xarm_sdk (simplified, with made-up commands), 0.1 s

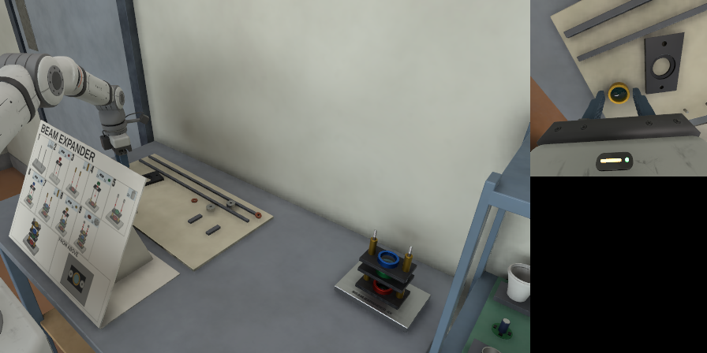R 617 478 31, 0 -1 -100, -28 -96 0, 51. Base. Camera 93 -557 629, 65 57 -51, 66 -75 0
arm.set_servo_cartesian([616.5, 478.0, 30.5, 179.7, -0.3, -16.0])
arm.set_gripper_position(393)
base.move(0.0, 0.0, 0.0)

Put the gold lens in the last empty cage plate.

arm.set_servo_cartesian([616.0, 477.2, 26.3, 179.8, -0.3, -16.0])
